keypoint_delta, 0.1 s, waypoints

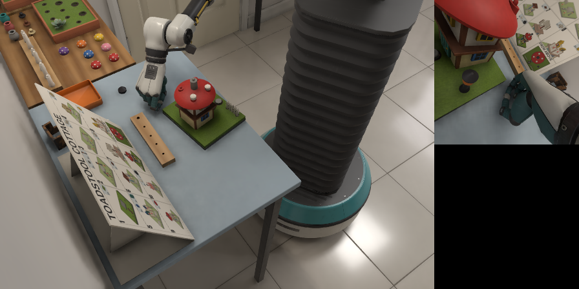R -194 888 816, 0 100 0, -29 0 -96, 4, tips 18 33 106, 19 59 108, 7 44 65, -10 41 58, -21 40 53. Base. Camera 1684, -2 80 60, 100 2 0

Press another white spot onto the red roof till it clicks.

R514453495502500497502500506t500504498i501493497m500500498r499501499l500501498 B500500500
